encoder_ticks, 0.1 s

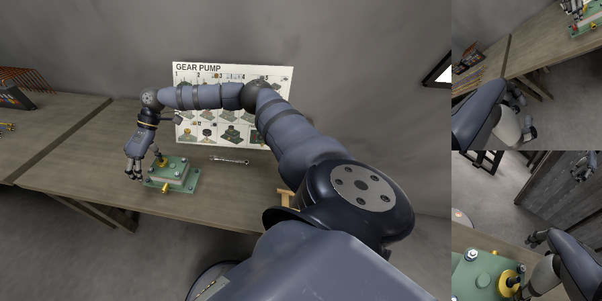R joints 86 34 -91 80 127 -70 -74, 522 -73 972, -3 8 -100, -38 92 9, 86, tips 7 -3 124, 24 98 126, 6 98 125, -10 40 66, -22 39 60. L joints 85 100 -68 120 105 -68 -9, 401 400 1099, 0 0 -100, -87 50 0, 9, tips 18 -30 107, 18 -64 108, 6 -43 74, -10 -40 66, -22 -39 60. Torso joints 704. Base. Head -42 48. Camera 109 -52 1414, 50 -45 -74, -67 -74 0
3023,2432,1008,2963,3496,1247,1202,86,7,-3,124,24,98,126,6,98,125,-10,40,66,-22,39,60,3020,3186,1270,3410,3244,1274,1941,9,18,-30,107,18,-64,108,6,-43,74,-10,-40,66,-22,-39,60,704,0,0,2048,1571,2594

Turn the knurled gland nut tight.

3018,2487,1013,3017,3490,1244,1205,88,17,-5,125,24,98,126,6,98,125,-10,41,66,-22,39,60,3021,3188,1271,3413,3244,1274,1942,9,17,-30,107,17,-64,107,7,-43,75,-10,-40,66,-21,-39,60,704,0,0,2048,1571,2594
